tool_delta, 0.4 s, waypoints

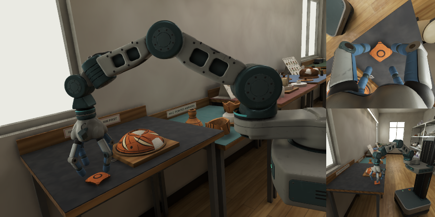R -256 312 668, 0 100 0, -82 0 57, 81, tips 0 -50 157, 50 0 157, 0 50 157, -50 0 157. Base. Camera 371, -2 22 98, 99 11 0

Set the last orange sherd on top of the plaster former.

R501501503500500500499t500502500i497500500m500498500r503500500 B500500500
